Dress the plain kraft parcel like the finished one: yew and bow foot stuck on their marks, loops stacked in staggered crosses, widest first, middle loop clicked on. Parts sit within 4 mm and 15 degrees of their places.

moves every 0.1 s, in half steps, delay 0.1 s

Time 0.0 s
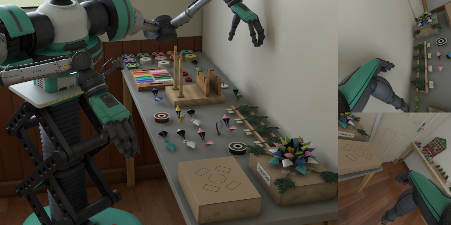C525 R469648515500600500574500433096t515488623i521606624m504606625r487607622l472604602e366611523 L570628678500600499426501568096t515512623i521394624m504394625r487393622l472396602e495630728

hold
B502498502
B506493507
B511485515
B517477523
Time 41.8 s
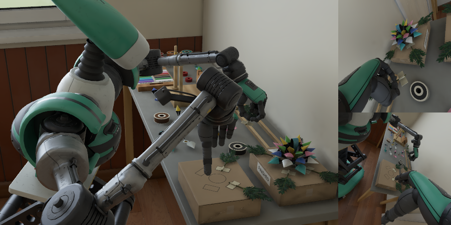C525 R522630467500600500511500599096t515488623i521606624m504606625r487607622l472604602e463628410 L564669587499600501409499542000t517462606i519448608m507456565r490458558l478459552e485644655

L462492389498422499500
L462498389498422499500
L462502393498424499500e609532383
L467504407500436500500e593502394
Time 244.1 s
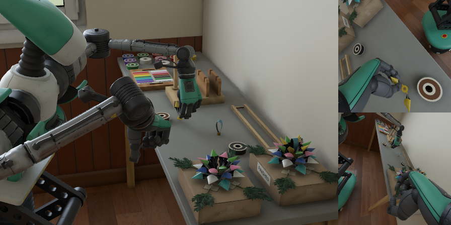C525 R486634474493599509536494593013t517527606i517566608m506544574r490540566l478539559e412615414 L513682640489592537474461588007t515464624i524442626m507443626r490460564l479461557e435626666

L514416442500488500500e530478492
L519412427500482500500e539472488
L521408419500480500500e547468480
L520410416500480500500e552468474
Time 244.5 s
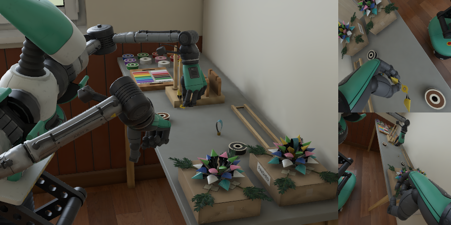C525 R486634474493599509536494593013t517527606i517566608m506544574r490540566l478539559e412615414 L516664625485592536464461585007t515464624i524442626m507443626r490460564l479461557e443621663

L522412413500480500500e555464469
L521422408500480500500e556460462
L523434400500480500500e559458455
L527450393500478500500
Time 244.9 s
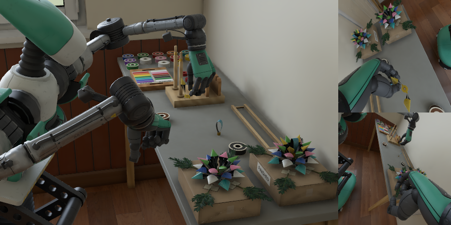C525 R486634474493599509536494593013t517527606i517566608m506544574r490540566l478539559e412615414 L521648606480592534452461579007t515464624i524442626m507443626r490460564l479461557e455613655

L528468385498480499500
L530484381498480499500
L530494381500480500500e559472428
L528500380500480500500e555472422
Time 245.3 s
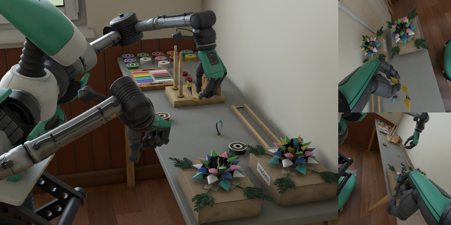C525 R486634474493599509536494593013t517527606i517566608m506544574r490540566l478539559e412615414 L527643582475592530441460571007t515464624i524442626m507443626r490460564l479461557e468607642

L529504379498480499500e549478419
L529508379498480499500e548486412
L528514380498482499500e546490404
L527522382498482499500e541496400
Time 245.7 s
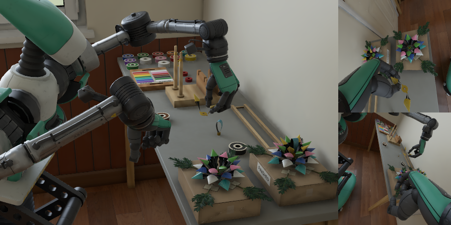C525 R486634474493599509536494593013t517527606i517566608m506544574r490540566l478539559e412615414 L533644556470592526432460562007t515464624i524442626m507443626r490460564l479461557e478603623

L528528385501480498500e533502398
L530530386501480498500t499499500i499502499m500501499r500500499e524506394
L525534397498482499500e520512399
L521538415498486499500
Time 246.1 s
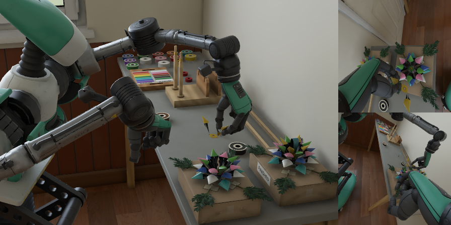C525 R486634474493599509536494593013t517527606i517566608m506544574r490540566l478539559e412615414 L539651533467592522424460552007t515465625i523443625m507443625r490460563l479461557e484604601

L513540444
L508536475
L504526497499498497500
L501512503
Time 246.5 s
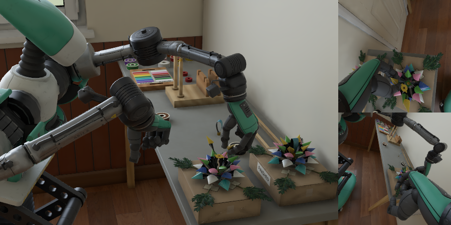C525 R486634474493599509536494593013t517527606i517566608m506544574r490540566l478539559e412615414 L541658525467592521422461549007t514465625i523443625m507443625r490460563l479461557e486608593

hold
hold
L497512492
L493524486
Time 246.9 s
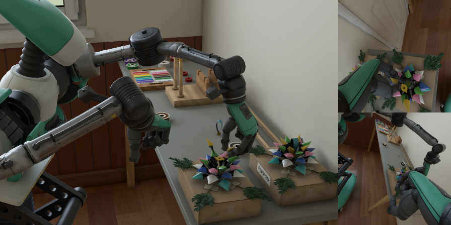C525 R486634474493599509536494593013t517527606i517566608m506544574r490540566l478539559e412615414 L541659525467592521422461549007t514465625i523443625m507443625r490460563l479461557e486608593

L494528488
L498522495t501497499i501500500
L500516500
L499508502
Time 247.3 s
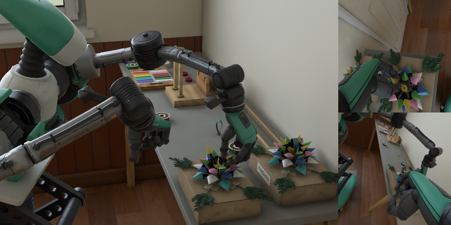C525 R486634474493599509536494593013t517527606i517566608m506544574r490540566l478539559e412615414 L540664523467592521422461549006t515464624i524443625m507443625r490460563l479461557e486611593

L501504503
L501504503
L499504502
L500504500
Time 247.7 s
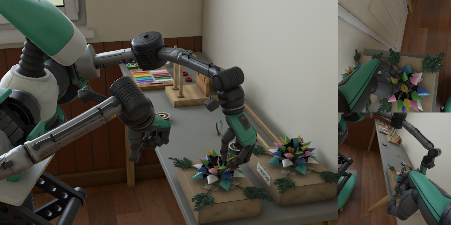C525 R486634474493599509536494593013t517527606i517566608m506544574r490540566l478539559e412615414 L541665523467592521422461549006t515464624i524443625m507442625r490460563l479461557e486611593

hold
hold
hold
L496498503496504494500
L492496503493506488500t500499500i499501500
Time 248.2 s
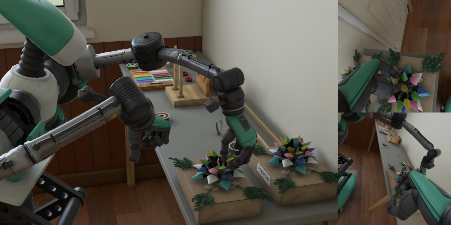C525 R486634474493599509536494593013t517527606i517566608m506544574r490540566l478539559e412615414 L541666523467592521422462549006t515464624i524443625m507442625r490460563l479461557e486611594

L494494504494506490500i500501500m500501500
L497496501t500501500i500499500m500499500
Lt500501500i500498500m500498500
Lt500502500i500497500m500497500
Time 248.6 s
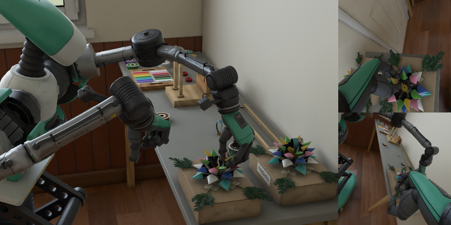C525 R486634474493599509536494593013t517527606i517566608m506544574r490540566l478539559e412615414 L540665524473595518422468553008t515465624i524442625m507442625r490460563l479461557e486610598

Lt500503500i500497500m500497500
Lt500503500i500497500m500497500r500500501l500500501
Lr500500502l500500502
hold
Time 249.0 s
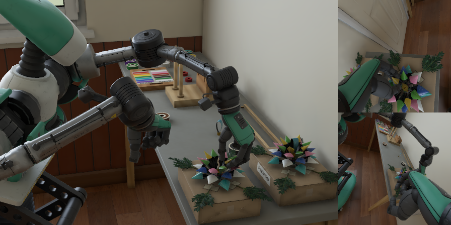C525 R486634474493599509536494593013t517527606i517566608m506544574r490540566l478539559e412615414 L540665524473595518422467553015t515468624i524438625m507438625r490460564l479461558e486610598

Lt500501500i500499500r500500502
hold
hold
hold
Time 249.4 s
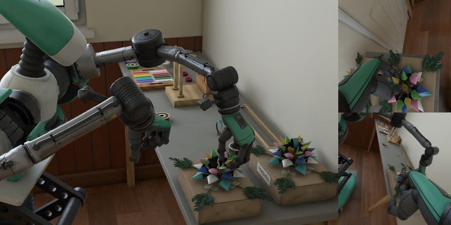C525 R486634474493599509536494593013t517527606i517566608m506544574r490540566l478539559e412615414 L540665523473594519422467553016t515469624i524437625m507438625r490460566l479461559e486611598

hold
hold
hold
L506490496e498492490
L513482491e496488480
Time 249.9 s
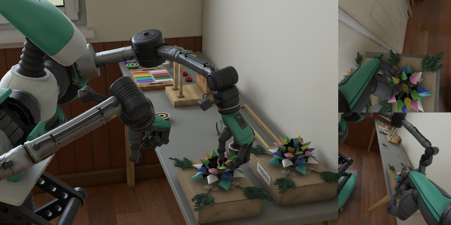C525 R486634474493599509536494593013t517527606i517566608m506544574r490540566l478539559e412615414 L540665523473594518422467553016t515469624i524437625m507438625r490460566l479461559e486610597

L520472485
L525466485
L529460494
L527460513t500502500i500498500m500498500
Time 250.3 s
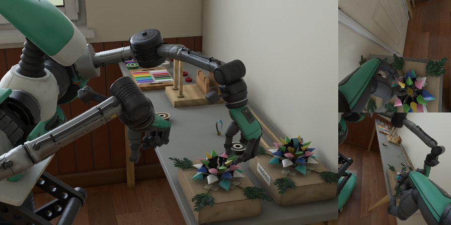C525 R486634474493599509536494593013t517527606i517566608m506544574r490540566l478539559e412615414 L546658521473594519422467553016t515469624i524437625m507438625r490460566l479461559e486609590

L514470553500508500500
L501484591500518500500
L492494614501522503500e494498606
L488498618501520503500e485496606
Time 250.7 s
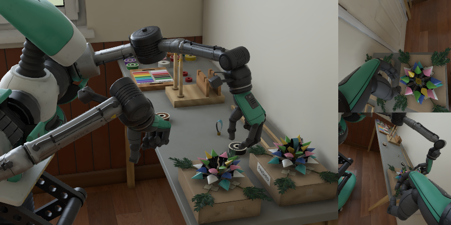C525 R486634474493599509536494593013t517527606i517566608m506544574r490540566l478539559e412615414 L547654537475594521428467561020t515471624i524435625m507436625r490460566l479461559e485608603

L488500618501520503500
L486498617502520501500
L486500617504520502500
L488500618503520504500e467508579
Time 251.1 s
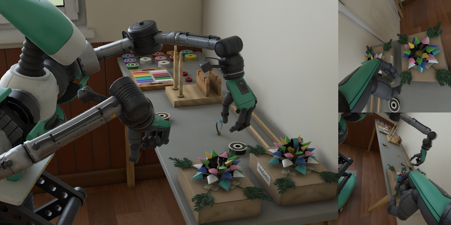C525 R486634474493599509536494593013t517527606i517566608m506544574r490540566l478539559e412615414 L544654562478594526437466570020t515471624i524435625m507436625r490460566l479461559e480609624

L488500618501518503500e465508574
L486500617501518503500e463512569
L486500617504520502500e462512562
L486498617504520502500e463510553
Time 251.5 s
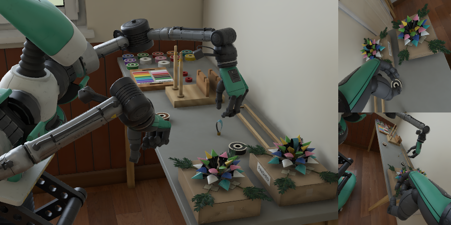C525 R486634474493599509536494593013t517527606i517566608m506544574r490540566l478539559e412615414 L541654586480593530448464578020t515471624i524435625m507436625r490460566l479461559e472611639

L486500617504518502500e463512549
L486500617501518503500e463512545
L486500617501520503500
L487500616504520502500
